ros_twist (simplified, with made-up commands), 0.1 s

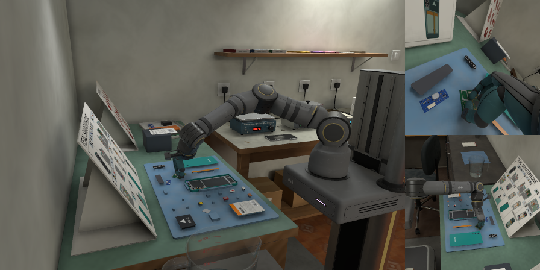R 562 -166 5, 0 -3 -100, 2 -100 3, 1, tips 15 26 90, 16 43 91, 5 36 62. Base. Camera 804 749 452, -32 -90 -30, -94 33 1

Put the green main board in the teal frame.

twist: {linear: {x: 0.000, y: 0.000, z: 0.000}, angular: {x: 0.00, y: 0.00, z: 0.00}}
gripper: {position: 0.009}
thumb: {thumb_x: -0.005, thumb_y: -0.053, thumb_z: -0.002}
index: {index_x: -0.009, index_y: 0.081, index_z: 0.001}
middle: {middle_x: 0.000, middle_y: 0.000, middle_z: 0.000}
cmd_vel: {linear: {x: 0.000, y: 0.000}, angular: {z: 0.00}}
